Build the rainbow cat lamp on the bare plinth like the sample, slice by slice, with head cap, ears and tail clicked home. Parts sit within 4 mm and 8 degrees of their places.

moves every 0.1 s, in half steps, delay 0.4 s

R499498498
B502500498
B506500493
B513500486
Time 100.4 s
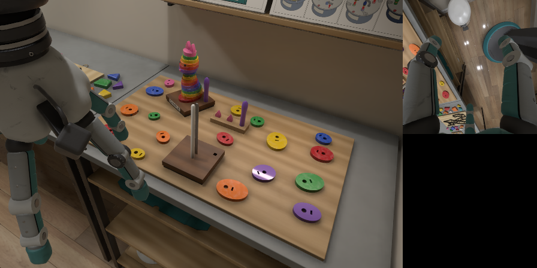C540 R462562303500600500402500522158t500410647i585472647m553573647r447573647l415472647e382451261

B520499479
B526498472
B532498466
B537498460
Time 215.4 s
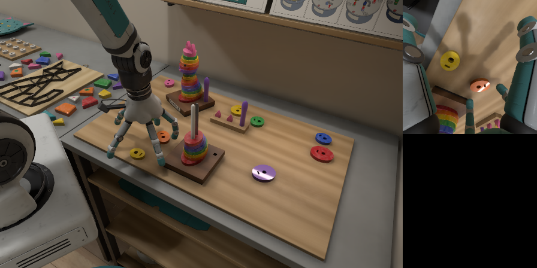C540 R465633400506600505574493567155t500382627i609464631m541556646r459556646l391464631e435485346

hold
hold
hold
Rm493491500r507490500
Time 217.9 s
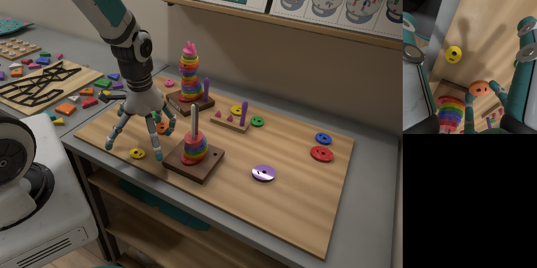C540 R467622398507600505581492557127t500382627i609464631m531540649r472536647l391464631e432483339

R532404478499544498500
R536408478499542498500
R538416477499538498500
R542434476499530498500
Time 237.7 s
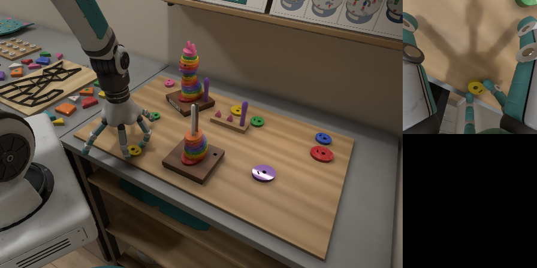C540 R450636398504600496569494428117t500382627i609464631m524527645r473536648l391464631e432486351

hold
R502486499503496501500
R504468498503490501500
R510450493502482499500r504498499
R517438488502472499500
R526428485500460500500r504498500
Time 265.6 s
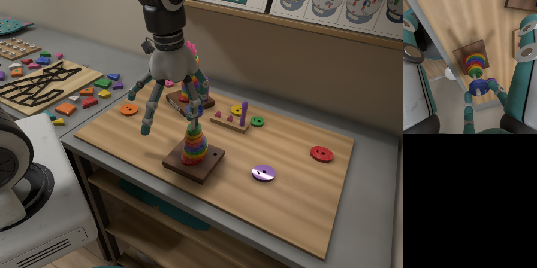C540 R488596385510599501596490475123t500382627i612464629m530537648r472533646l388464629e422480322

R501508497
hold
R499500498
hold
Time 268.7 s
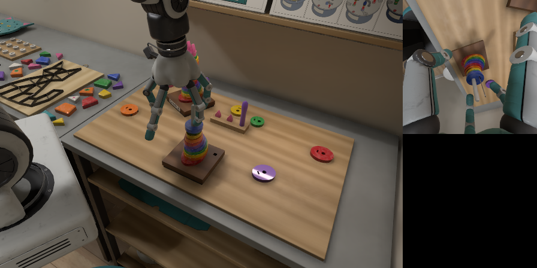C540 R491595385510599501597491479096t500437647i613463629m531543647r470542647l387463629e424480323

R577516482497480503500t500502500i500501500m499500500r500500499l500499500
R575548481497478503500t500505500i501500499l500500499
R573574482499478503500t500502500i501500499m500500499r500501500
R566586483499476503500t500502500i501499499m501501500r499501500
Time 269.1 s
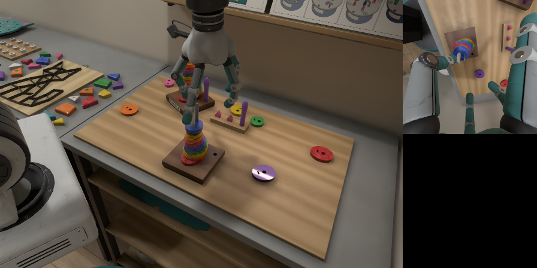C540 R508583383507600502599493492085t500446647i613463629m529540647r471539647l387464629e427480325

R562594482499476503500
R559596481498476501500l498499498
R554592484498480501500t500501500l498499498
R548586486498482501500
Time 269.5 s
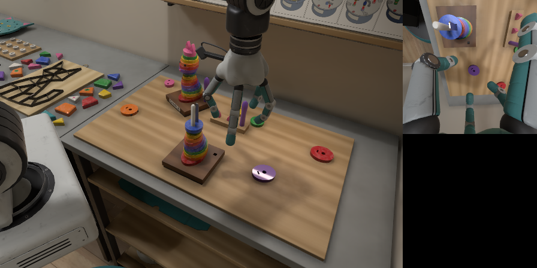C540 R524595379503600502600497509081t500450647i613464629m528539646r472539646l390464632e442483332

R540574487500486500500l496499496
R532564489500490500500
R522550491
R515536494499498498500
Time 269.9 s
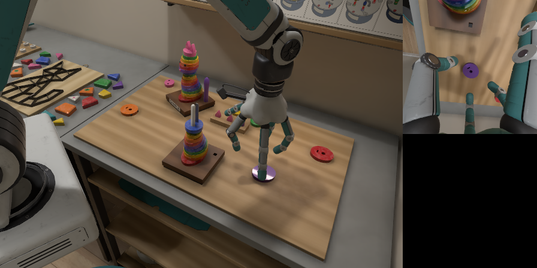C540 R537615376500600501597500526081t500451647i613463629m528539647r471539646l391465633e460491339

R506518498
hold
hold
hold
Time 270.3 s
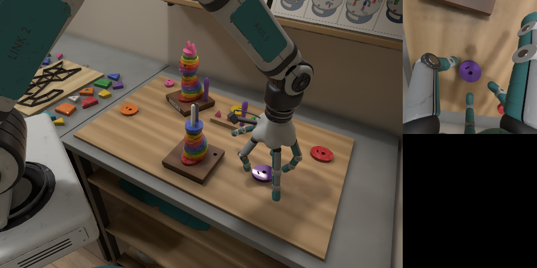C540 R543629374499600500595500532081t500451647i613463629m528539647r471539646l391465633e472499343

R499498498
hold
R499506498500498500500t500503500m498497500r502498500
R497518499501494502500t500507500m496494500r504495500
R497524499t500510500m494492500r506492500
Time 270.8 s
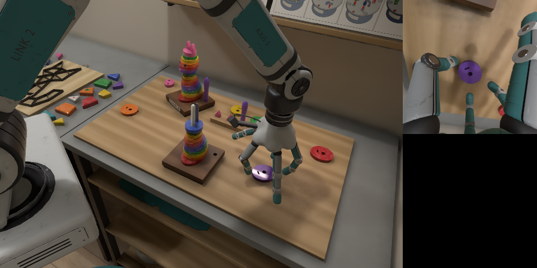C540 R544630374500600500595500532081t500451647i613463629m528539647r471539646l391465633e473500343

R499520498500498500500t500511500m493490500r507491500
R499512498t500511500m493490500r507491500
R499506498t500511500m494491500r507491500
R499502498t500503499i499501501m499498499r501499500
Rt500506497i495502505m497496497r502497498l499499499
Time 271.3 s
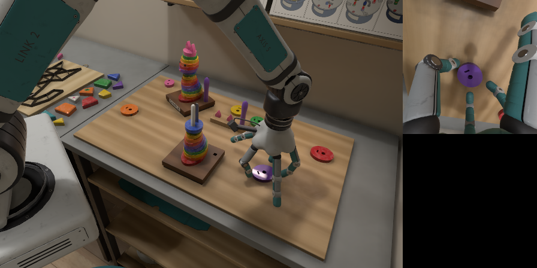C540 R543634374499600500594501535070t500457647i613463629m525535647r474535646l391465633e475502344

Rt500510495i494502505m495493496r504495497l502501502
R497502499i494502505l505502504
Rt500511496i494502505r505493497l506502505
Ri494502505m495492498l506502504
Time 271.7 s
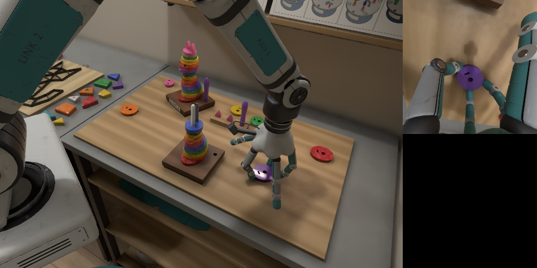C540 R544635374500600500594500535055t500464648i613463629m521529648r479529647l391465633e476503344

R497492499500502500500t500510497i494502505l506502504
R495476498500506500500i494502504l504501503
R491456499500516500500i494502504m495492497l506502504
R485442500500528500500
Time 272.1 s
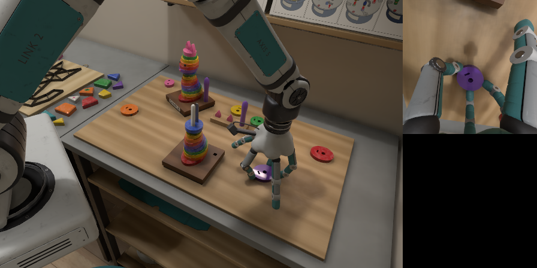C540 R544636374500600500594500535055t500465646i607465634m520529646r479529646l395466636e476503344

R477432501500540500500i494502503l501500501
R470428502500552500500l501500500
R468426503500558500500
R468430501500562500500i495501502r505494498l501500500
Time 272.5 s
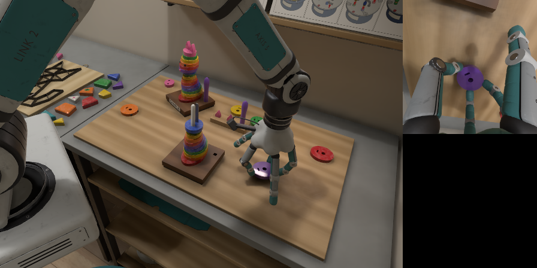C540 R543631374500600500596500530055t500465646i599468640m521529647r479529646l401468640e473500343

R468432503500564500500i496501502l502501501
R467436503501564502500i496501502l504501502
R468438503501566502500
R468440501500566500500
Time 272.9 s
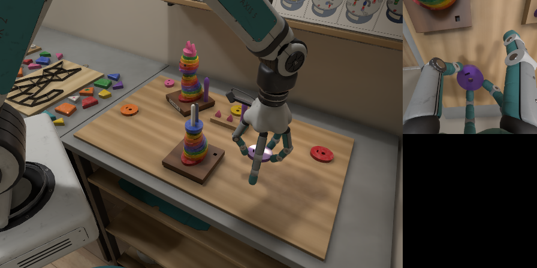C540 R537616375500600500600500493054t500465646i593470643m521529647r479529646l404469642e463492340

R466440501500566500500l503501501
R464440502500566500500
R462442503500566500500
R458444505500566500500
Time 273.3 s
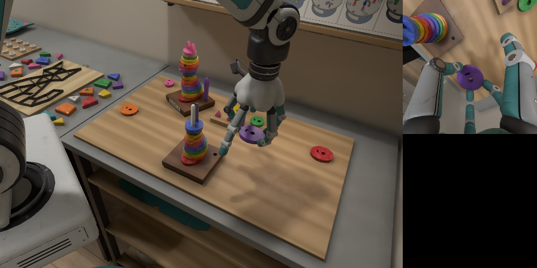C540 R530602376500600500585500447055t500465646i589471645m521529647r479529646l407470644e452487336

R455446506501566502500
R451448508501566502500
R446452510500562500500
R437458511500558500500
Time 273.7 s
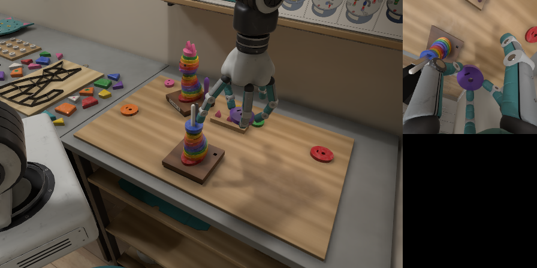C540 R522589377501600500549500413055t500465646i589471645m521529647r479529646l410471645e442483332

R436470514500552500500
R440486512500542500500
R452504510501530502500
R466518506501520502500
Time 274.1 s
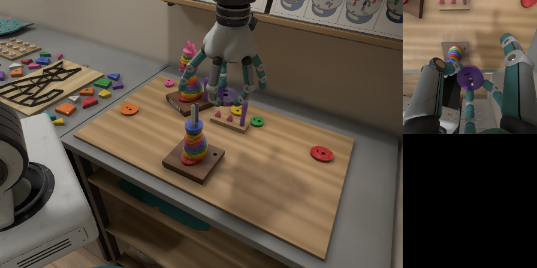C540 R512578379501600500503500400055t500465646i589471645m521529647r479529646l410471645e431481327

R480518504501512502500
R491508499
hold
R501498497500500500500
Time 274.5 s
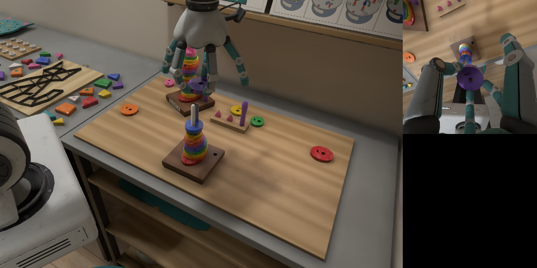C540 R499575382501600500471500404055t500465646i589471645m521529647r479529646l410471645e423480322

hold
hold
R497512499500498500500
R498524501502494499500
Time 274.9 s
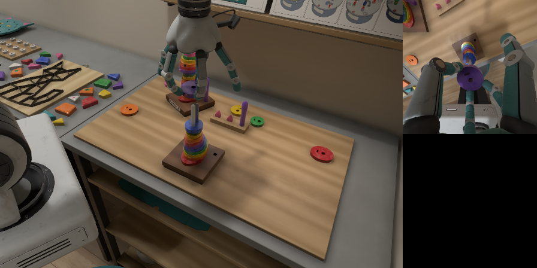C540 R496578383500600500466500406055t500465646i589471645m521529647r479529646l410471645e423480322

R500530500
R499530498
R499526498
R499520498
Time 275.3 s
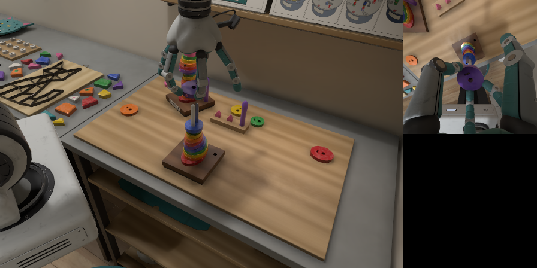C540 R496579383500600500466500406055t500465646i589471645m521529647r479529646l410471645e423480322

R501516497
R500514496
R501514497
R499518498
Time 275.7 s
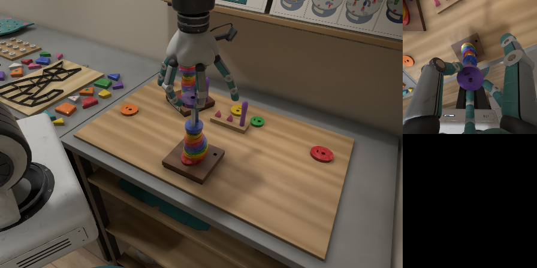C540 R496585383500600500468500405055t500465646i589471645m521529647r479529646l410471645e425480324

R499532498
R499544498
R499544498m494492497r504493498l501500500
R498538496
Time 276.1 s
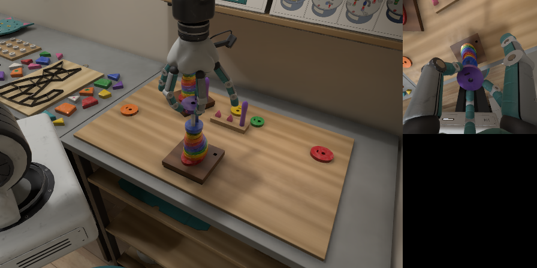C540 R496589383501600501468501405055t500465646i589471645m521529647r479529646l410471645e426480325

R501528497
R501518497
R499508498
hold
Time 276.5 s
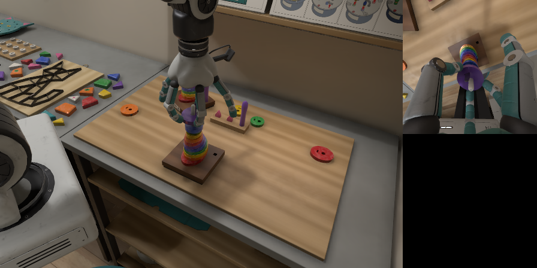C540 R496597383500600500468500405055t500465646i589471645m521529647r479529646l410471645e430481328

hold
hold
Rt500505499m497496499r503496499
Rt500499500m500499500r500499500
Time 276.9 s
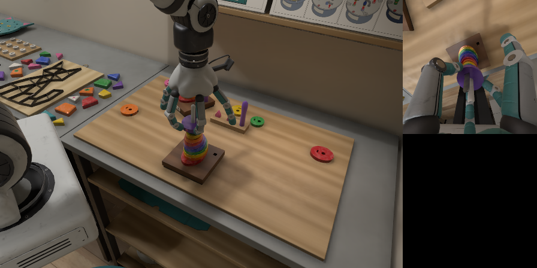C540 R496602383500600500468501405055t500465646i589471645m520529647r479529646l411471645e432481329

Rm500501500r500501500
Rm501501500r499501500
Rt500500499
Rt500499500i502500499m501501500r499501500l498500499
Rt500495500i504499498m503504500r497504500l496499498
Rt500491500i513496493m505507500r495507500l486496493
Rt500490500i516495490m506508500r495508500l486495492
Ri515495490l484495489
Rt500497500i512496491r498503500l488496491
Ri508497493l491497493
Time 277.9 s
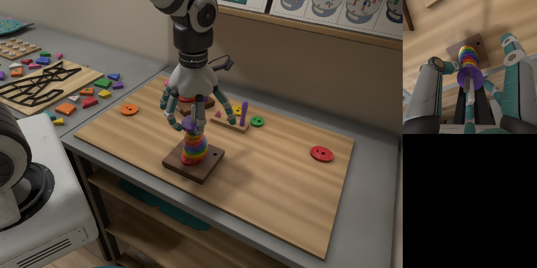C540 R496602383501600501468501405060t500462646i590471645m522531647r477531647l410471644e432481329

Ri505498495
Rl498500498
R500488496i502499498l499500499
R505468496i502499498
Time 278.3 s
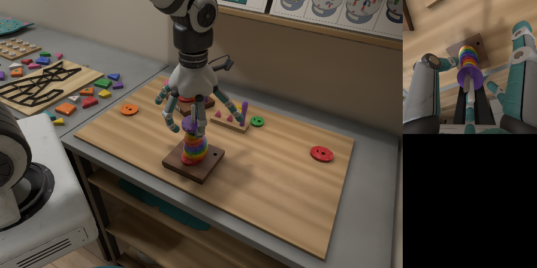C540 R496602383501600501468501405079t500452646i607465634m528539647r472539647l393465634e432481329

R515454494500502500500l497499497
R530450489i504499496l497499497
R555460487500504500500
R585476490500506500500i504499496
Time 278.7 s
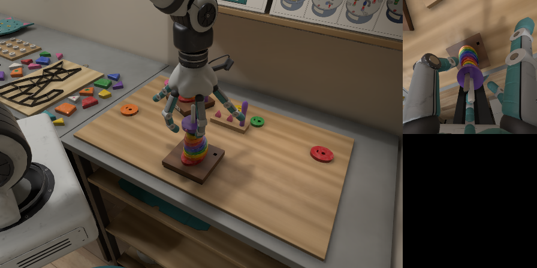C540 R496601383500600500468501405079t500452647i609465633m528539647r472539647l389464631e432481329

R604496495498506501500i503499498
R612514502500508500500
R613526506499508498500i504499496
R612532509499508498500
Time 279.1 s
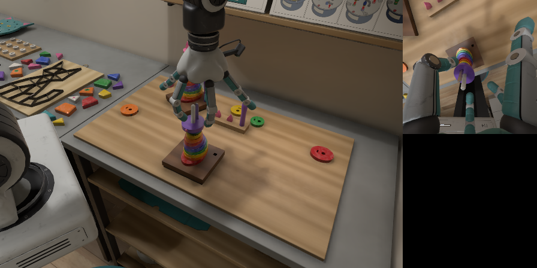C540 R503592382501600501467501406080t500452646i609464633m528539647r472539647l388464630e431481328

R609538510499508498500
R607544511501510497500
R604550514501510497500
R601552518502510499500
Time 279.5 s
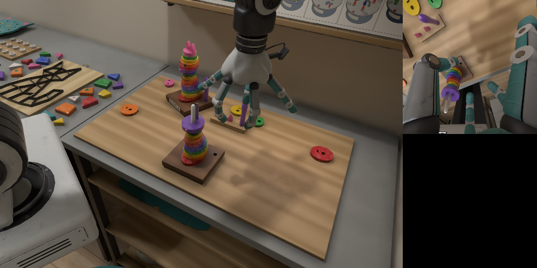C540 R527594382500600500461500408080t500452647i611464631m528539647r472539647l388464630e448485336

R600556520502508499500
R597560519501508497500
R591560520499506498500
R585558520499506498500
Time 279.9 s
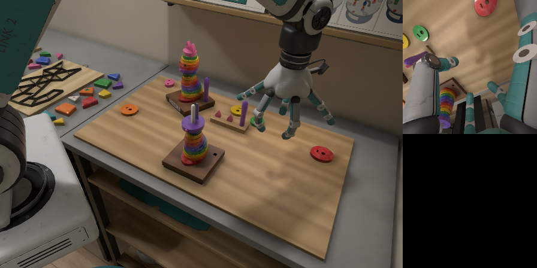C540 R551603385500600500455500411080t500452647i613463629m528539647r472539647l388464630e468497344

R573552519
R560546514501502497500
R546538511
R531532506
